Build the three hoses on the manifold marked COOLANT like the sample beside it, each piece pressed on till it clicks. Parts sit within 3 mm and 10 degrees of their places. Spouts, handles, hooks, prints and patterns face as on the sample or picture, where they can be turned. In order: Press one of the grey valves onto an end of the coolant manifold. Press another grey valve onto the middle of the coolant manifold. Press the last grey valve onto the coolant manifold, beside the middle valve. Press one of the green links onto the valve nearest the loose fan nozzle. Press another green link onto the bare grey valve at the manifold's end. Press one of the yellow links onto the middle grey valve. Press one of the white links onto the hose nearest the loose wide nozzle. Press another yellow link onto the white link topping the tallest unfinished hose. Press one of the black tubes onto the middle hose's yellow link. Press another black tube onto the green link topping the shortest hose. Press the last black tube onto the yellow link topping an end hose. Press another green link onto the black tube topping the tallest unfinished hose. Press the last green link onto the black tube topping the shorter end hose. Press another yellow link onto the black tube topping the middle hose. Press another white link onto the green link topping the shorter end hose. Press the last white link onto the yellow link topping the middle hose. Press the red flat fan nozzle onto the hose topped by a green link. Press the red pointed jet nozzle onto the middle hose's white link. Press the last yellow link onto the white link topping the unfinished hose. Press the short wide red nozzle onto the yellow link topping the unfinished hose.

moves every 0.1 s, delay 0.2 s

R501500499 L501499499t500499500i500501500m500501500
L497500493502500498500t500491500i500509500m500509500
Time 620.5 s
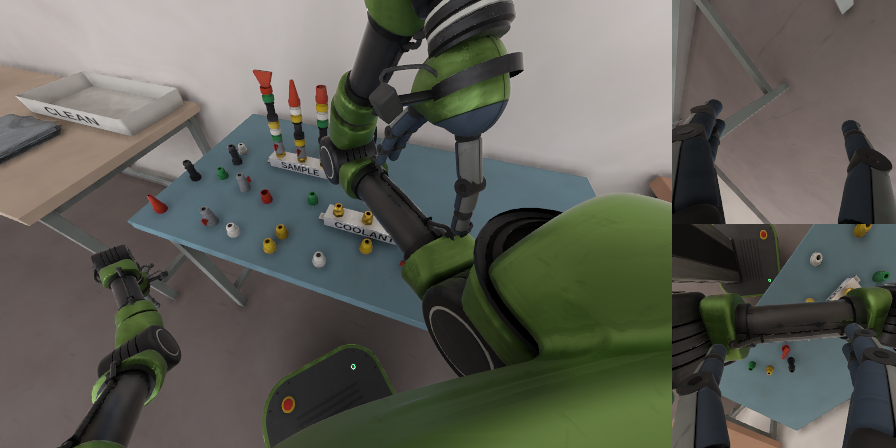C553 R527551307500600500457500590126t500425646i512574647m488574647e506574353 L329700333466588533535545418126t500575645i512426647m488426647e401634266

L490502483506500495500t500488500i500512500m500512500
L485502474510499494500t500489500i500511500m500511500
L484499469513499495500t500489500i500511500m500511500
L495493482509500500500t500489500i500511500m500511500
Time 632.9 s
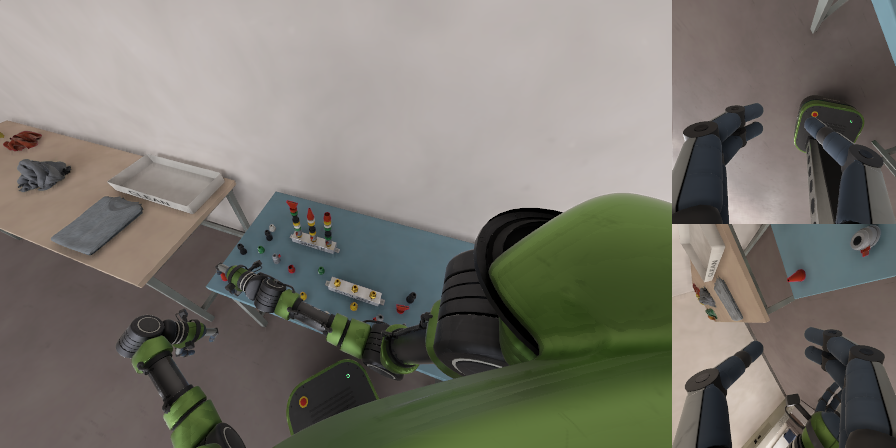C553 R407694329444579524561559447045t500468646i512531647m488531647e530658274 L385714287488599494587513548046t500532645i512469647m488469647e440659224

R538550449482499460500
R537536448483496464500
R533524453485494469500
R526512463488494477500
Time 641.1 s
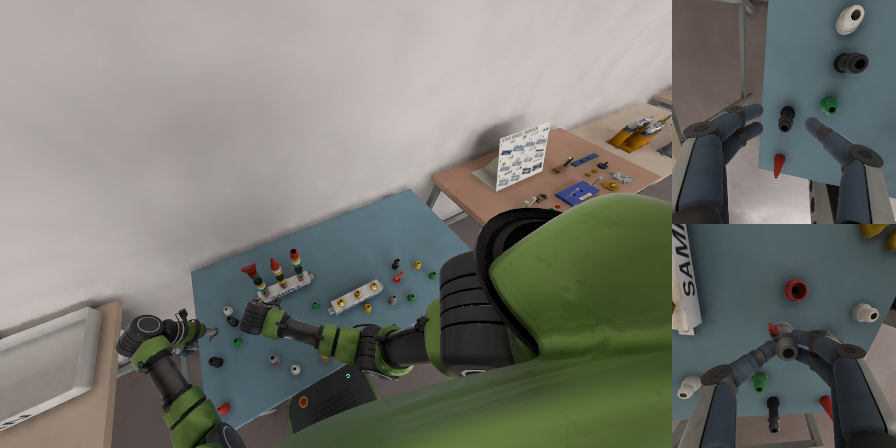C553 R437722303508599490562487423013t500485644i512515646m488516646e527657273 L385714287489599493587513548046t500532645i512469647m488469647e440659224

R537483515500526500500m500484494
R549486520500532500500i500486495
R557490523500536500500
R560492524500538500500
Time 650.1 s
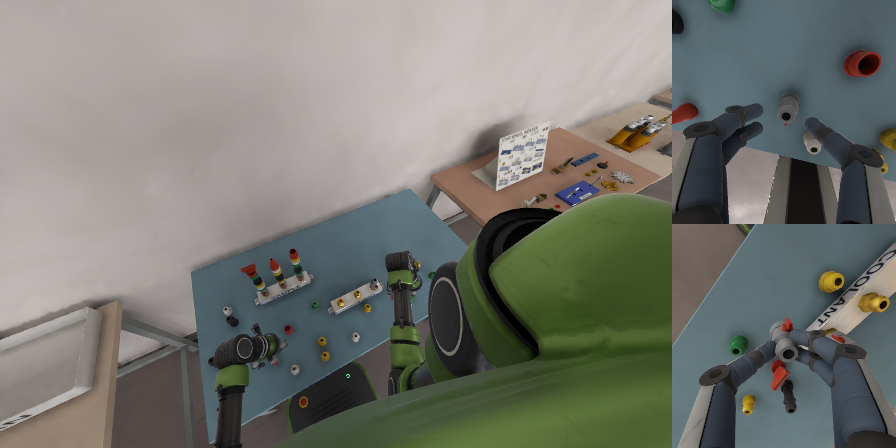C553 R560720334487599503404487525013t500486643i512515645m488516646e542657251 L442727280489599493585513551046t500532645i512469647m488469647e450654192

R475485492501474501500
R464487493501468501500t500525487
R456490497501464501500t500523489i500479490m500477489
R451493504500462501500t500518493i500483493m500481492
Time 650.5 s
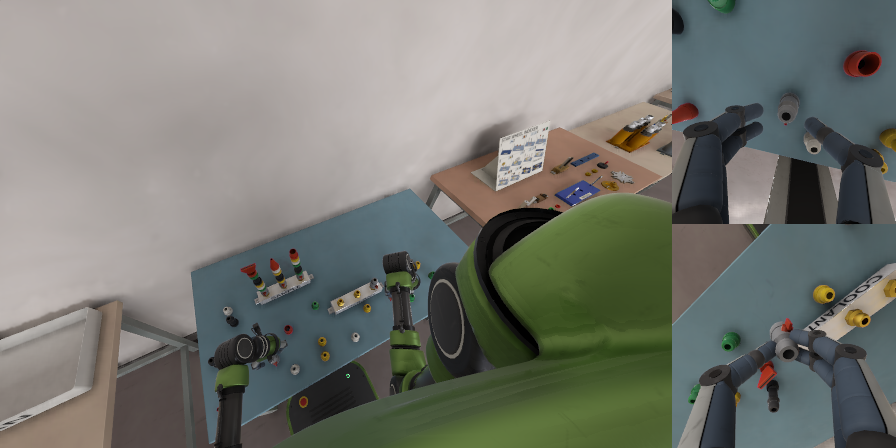C553 R554716332486599500401486503013t500486643i512515645m488516646e544656245 L442727280489599493585513551046t500532645i512469647m488469647e450654191

R448495512500462501500t500521490i500481491m500479490
R449497517500464502500t500524488i500478490m500476489
R452499518500468502500t500525487i500478489
R460501514500474502500t500524488
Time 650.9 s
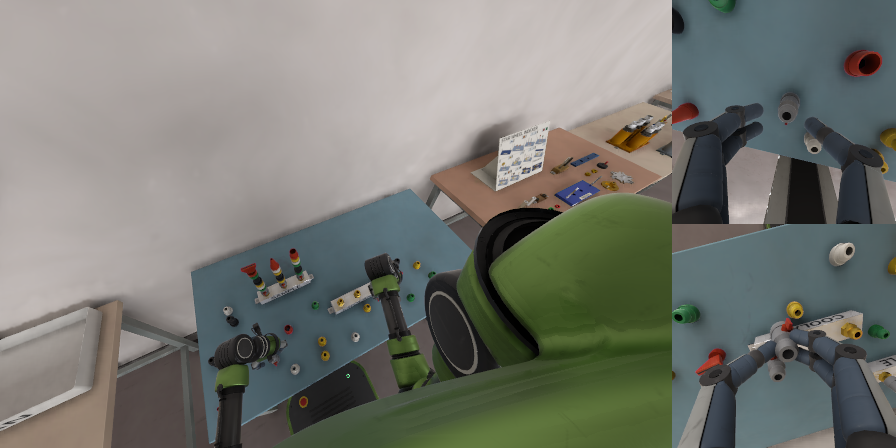C553 R535713335487599493412485454013t500485643i512515645m488516646e549656247 L442727280489599493585513551046t500532645i512469647m488469647e450654192

R470504510500480501500i500479490m500477489
R481505505500488501500
R491503502501494501500t500518492i500483492m500481492
Rt500514495i500486494m500484494
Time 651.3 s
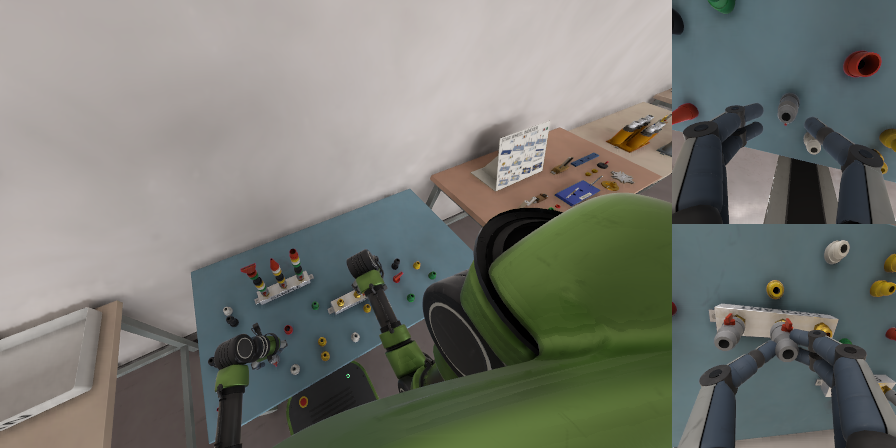C553 R524714338488599490427484434013t500485643i512515645m488516646e550657253 L442727280489599493585513551046t500532645i512469647m488469647e450654191

hold
Rm500484493
hold
R500502499t500523489i500481491m500479490
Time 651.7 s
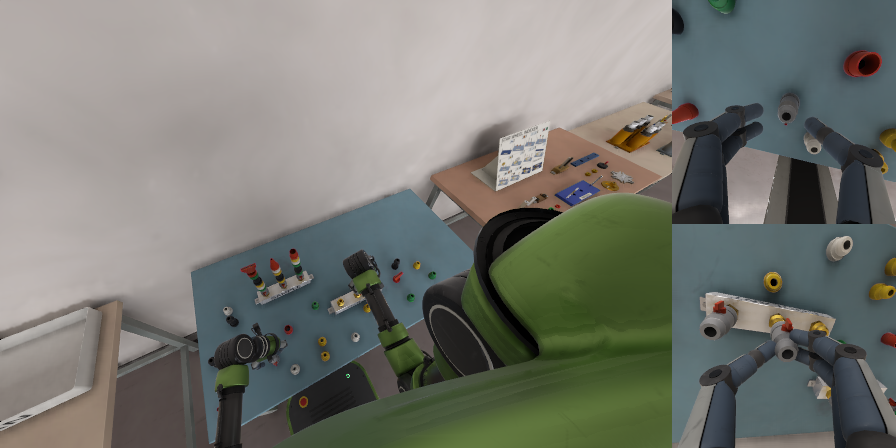C553 R522715339488599490429484431013t500484644i512514645m488516646e550657253 L442727280489599493585513551046t500532645i512469647m488469647e450654192

R500506498502499498500t500524487i500479490m500477489
R501510498502498498500t500525487i500478489m500476489
R501513498502498498500
R501515499
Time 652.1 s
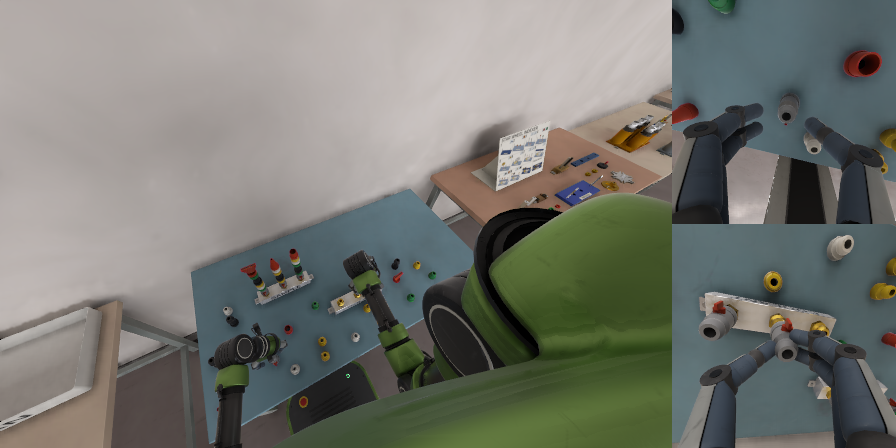C553 R523717338489599491430486430013t500485643i512515645m488516646e551657252 L442727280489599493585513551046t500532645i512469647m488469647e450654192

R500516499
R500516500
R500517499t500526486i500476488m500474487
R500519498t500531481i500474487m500472486
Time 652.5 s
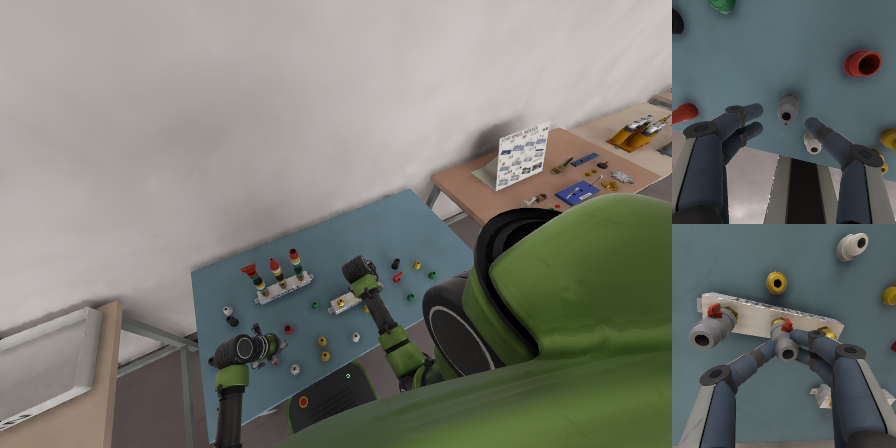C553 R523721339490599492430488429013t500485643i512515645m488516646e551657252 L442727280489599493585513551046t500532645i512469647m488469647e450654192

R500518498t500532479i500471485m500470484
R500514499t500533478i500469484m500468483
R500510499
R500505499
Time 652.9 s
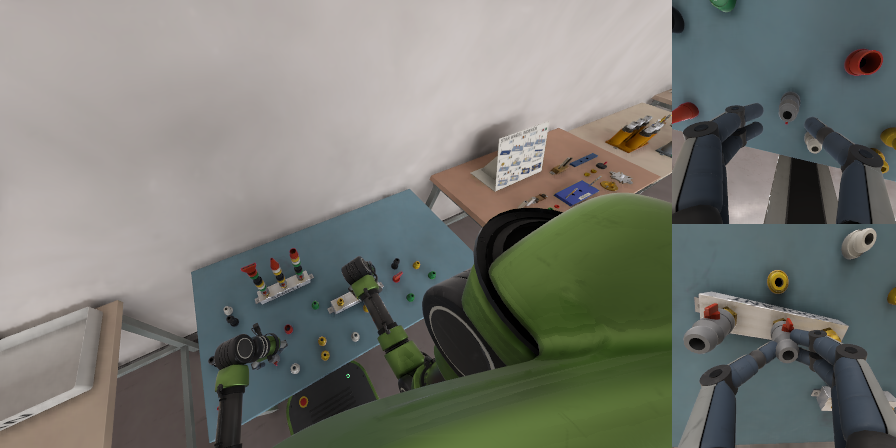C553 R523723340490599493430488429011t500487642i512515645m488516646e550657254 L442727281489599493585513551046t500532645i512469647m488469647e450654193

R500499499
R500497499
R500496499
Rt500532480i500471485m500469484
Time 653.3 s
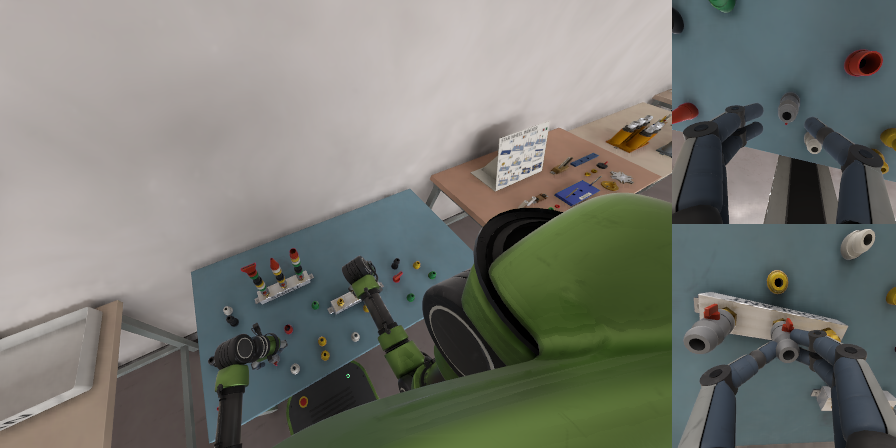C553 R523722339490599492430487429011t500487642i512515646m488516646e551657252 L442727280489599493585513551046t500532645i512469647m488469647e450654192

Ri500470484
Rt500533478i500469483m500468483
hold
R500498499t500519491i500484493m500483493 L501505499t500492500i500508500m500508500
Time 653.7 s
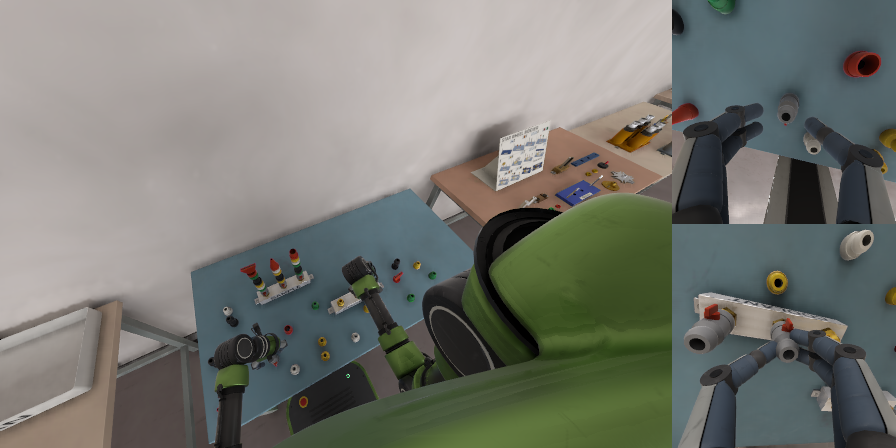C553 R523722338490599492430487429011t500487642i512515646m488516646e551657252 L442726280489599493585513551046t500532645i512469647m488469647e450654191

R500499499t500501500i500500501m500499500 L503514499t500488500i500512500m500512500
R500494499t500498500i500502500m500501500 L503521499501499500500t500488500i500512500m500512500
R500484499t500497500i500503500m500503500 L502522499t500496499i500503499m500503499
R506473500t500498499i500504499m500503499 L501517500t500482493i500514495m500514495
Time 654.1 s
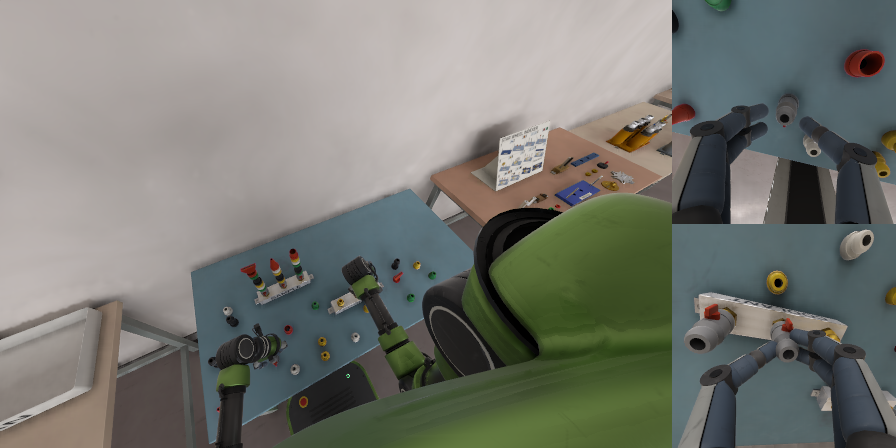C553 R523722339490599492430488429015t500484643i512516647m488518647e551657252 L442730280489599493585513551026t500522645i512479647m488479647e449654192

R518464500t500492500i500509499m500508499 Lt500497499i500502499m500502499
R534469501t500487502i500513500m500512500 L500504499t500483493i500514496m500514496
R549482503t500488503 Lt500472484i500524490m500525489
R558497506t500492502 L501496499t500464476i500530485m500532484
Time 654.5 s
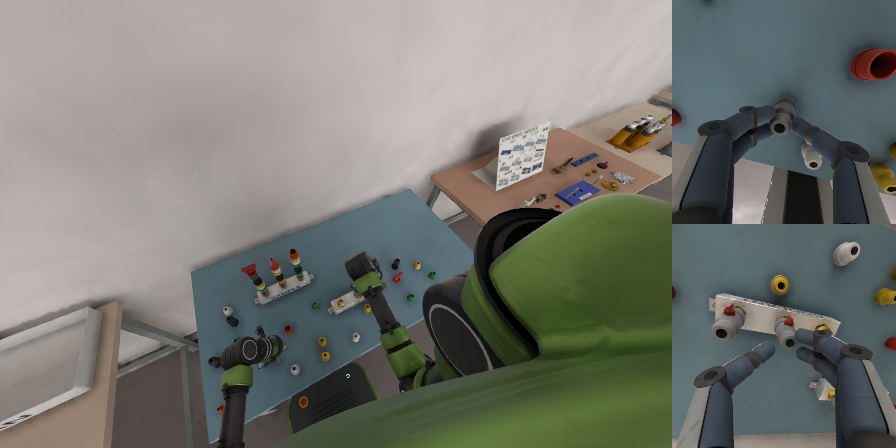C553 R530710339490599492430487429035t500475644i512526646m488527646e550657250 L443734280489599494584513552015t500515643i512484645m488483645e449655193

R562509509t500496501 L504485501
R562515511499501499500 L512476509t500467478
R561517514t500498500 L525473520t500467479m500532484
R560518515500502499500 L537476530500501500500
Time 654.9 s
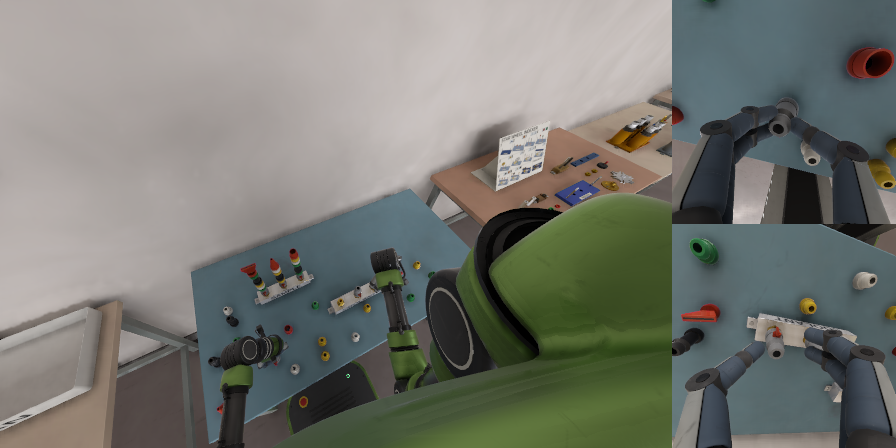C553 R549712342490599492430487430044t500469645i512530646m488530646e544657248 L444731281489599494584513552012t500513642i512485645m488483645e449654192

R560518517500503499500 L545480536
R560519518500503499500 L549483539
R560518520500503499500 L551485541
R560517521500503499500 L552486541
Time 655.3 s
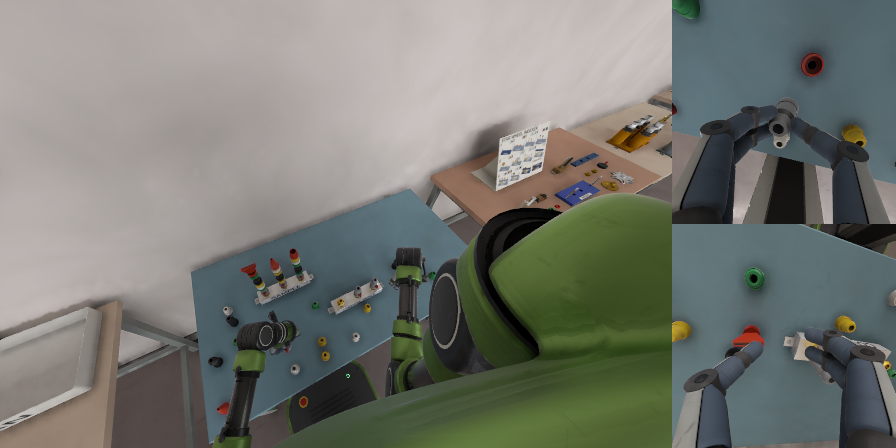C553 R572719349489599491428486432045t500468645i512531646m488531646e541658257 L460722294488599493585513551012t500513642i512485645m488483645e443657202

R559516521500504499500 L552486540500501500500
R559516521500505499500 L551485540t500468480
R558516521500505499500 L551485540
R555516519500505499500 L551485540
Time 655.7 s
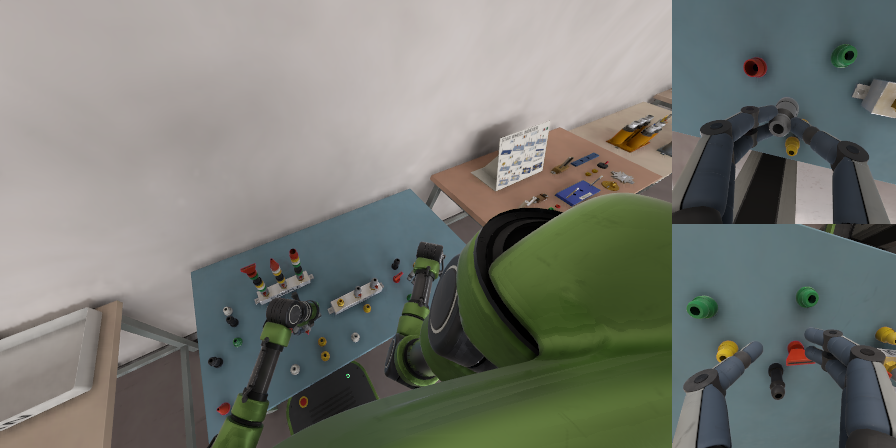C553 R590725355489599491425486435046t500468645i512531646m488531646e545659271 L476718307488599493585514551012t500513642i512485645m488483645e444659219

R549515516500505499500 L551486539
R539513513500504499500 L548487537
R528511509501503499500 L543490533
R516507505501502500500 L533496526
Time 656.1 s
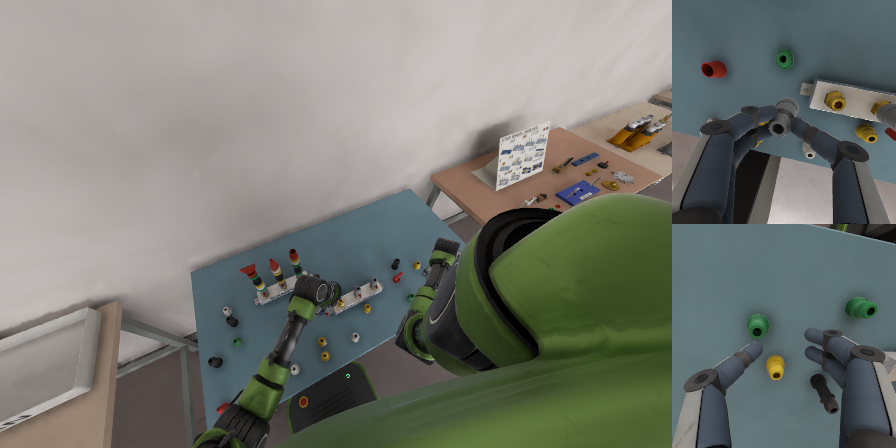C553 R608731361489599491421486440046t500468645i512531646m488531646e554657284 L494714321488599493585514550012t500514642i512485645m488483645e451657236

R507503501 L523503517501501499500
L513506509
L506504503
R499499498500500499500
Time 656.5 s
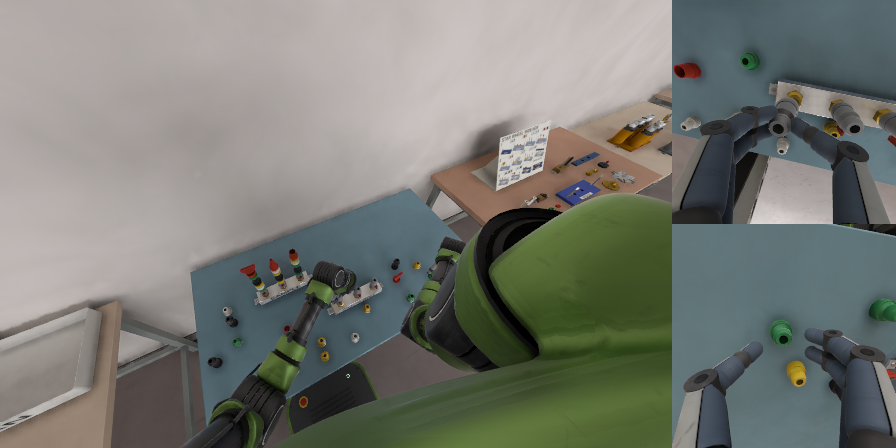C553 R612733363489599492420486441046t500468645i512531646m488531646e557656287 L504714329488599494586514550012t500514642i512485645m488483645e456654246

Lt500469481m500532483
hold
hold
hold
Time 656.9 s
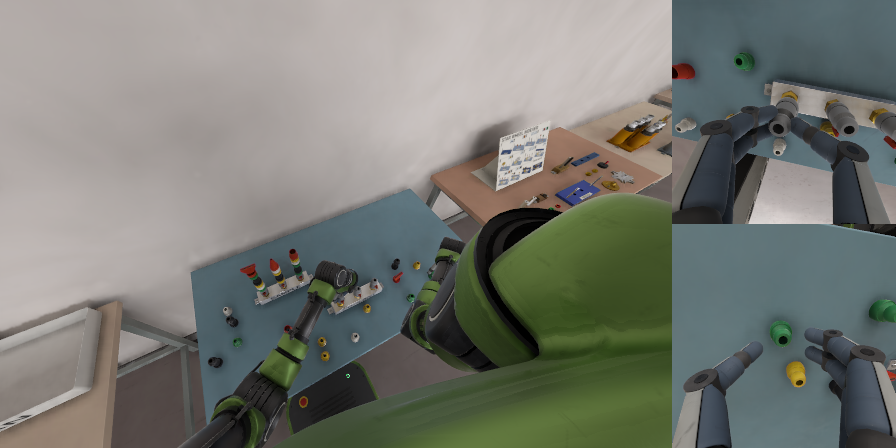C553 R612733363489599492420487441046t500468645i512531646m488531646e557656287 L504714329488599494586513550012t500514642i512485645m488483645e457654246

hold
R499498498 L498499498
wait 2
R499499499
hold
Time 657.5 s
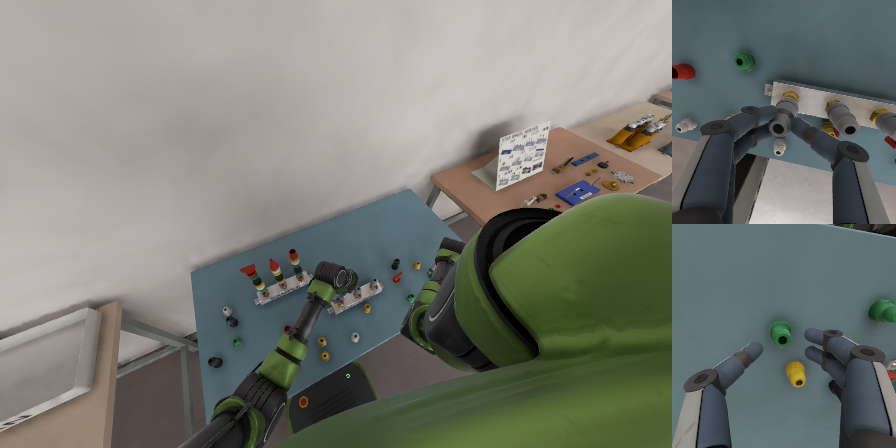C553 R612733363489599492420487441046t500468645i512531646m488531646e557656287 L504714329488599494586513550012t500514642i512485645m488483645e457654246

hold
L502504500497500503500i500529485m500533482
L503508500495499505500
L502512500
L501513500
L499515499500500501500
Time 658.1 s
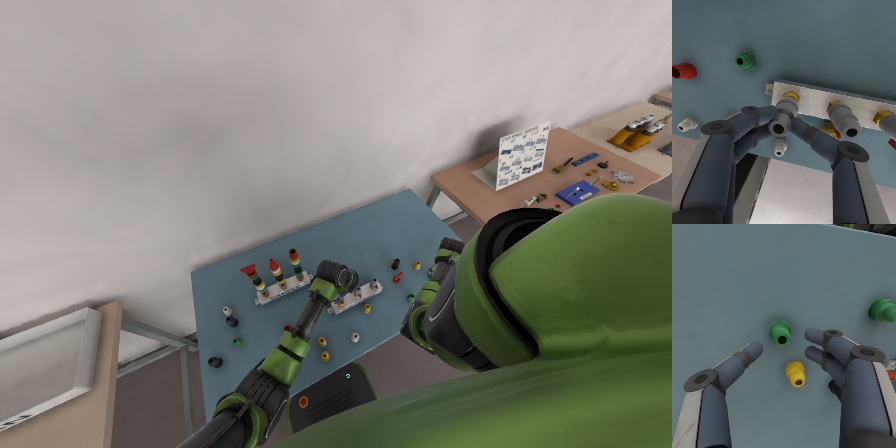C553 R612733363489599492420487441046t500468645i512531646m488531646e557656287 L505717329484598490585519550012t500514642i512485645m488483645e459653249

L499515498
L499516498
L499519497
L499519497t500467478m500531484
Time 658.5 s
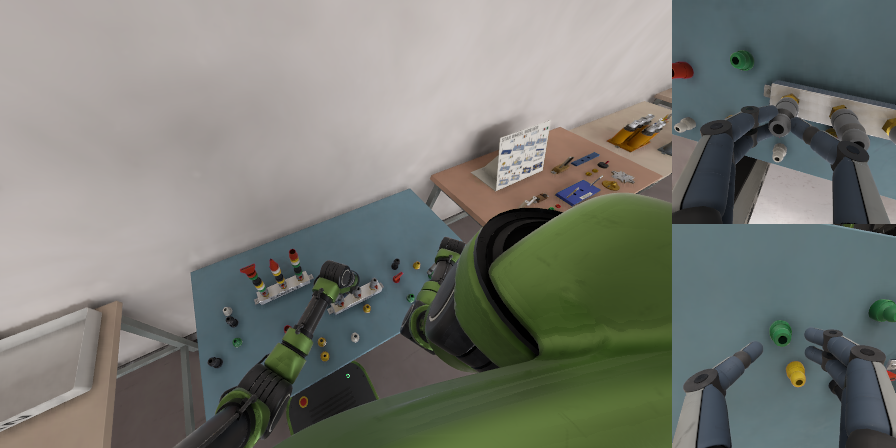C553 R612733363489599492420487441046t500468645i512531646m488531646e556656287 L505721330484598490585519550012t500513642i512485644m488483645e459652250

hold
L498512497
L498507496t500469481m500532485
L498501496
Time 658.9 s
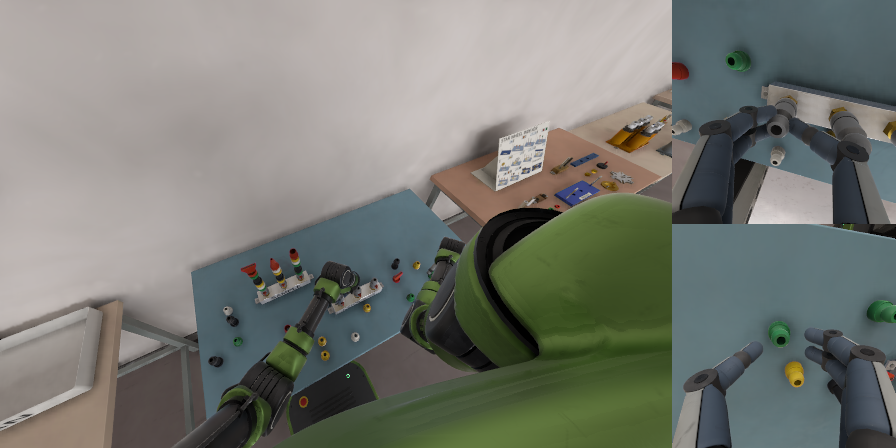C553 R612733364489599492420487441046t500468645i512531646m488531646e557656289 L505722331483598490584519550012t500511640i512484644m488482645e460652253

L498496496
L498496496
L498496497
Lt500471482i500526488m500528487
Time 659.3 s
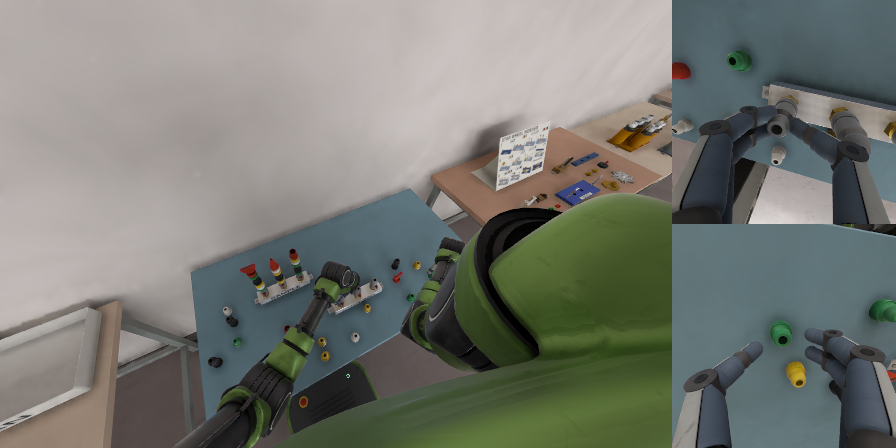C553 R612733363489599492420487441046t500468645i512531646m488531646e557656287 L505722329483598489584520550012t500512641i512484645m488482645e459652250

Lt500467478i500529485m500531484
hold
R500501499t500503500i500497500m500496500 Lt500474485i500522490m500524489
R500508499t500511500i500489500m500489500 L500499499t500491496i500508497m500509497
